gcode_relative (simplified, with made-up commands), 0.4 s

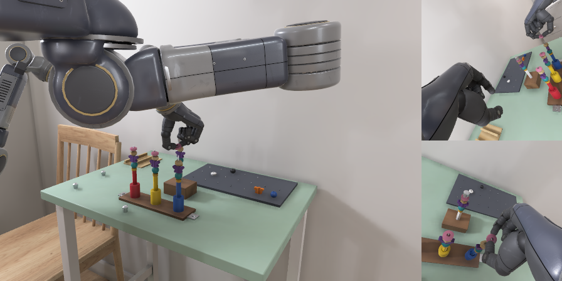R 380 -133 172, 7 16 -98, 96 -26 2, 5, tips 18 32 107, 18 58 107, 7 45 63, -10 43 56, -22 42 51. L 399 184 242, 25 -36 -90, -51 74 -44, 14, tips 15 -27 125, 15 -68 126, 6 -44 74, -10 -40 66, -22 -39 60. Base. Camera -215 -558 391, 84 47 -26, 49 -87 2

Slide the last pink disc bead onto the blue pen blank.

T1 G91 G1 X-0.3 Y-1.7 Z-7.6 A0.1 B7.3 C0.0 S3.6
T1 M100 (thumb) 0.0 -2.0 1.0
T1 M100 (index) -0.2 3.1 1.2
T1 M100 (middle) 0.0 -1.1 2.4
T1 M100 (ring) 0.1 -1.2 2.4
T1 M100 (little) 0.6 -0.7 1.6
T2 G91 G1 X0.0 Y0.0 Z0.0 A0.0 B0.0 C0.0 S13.9
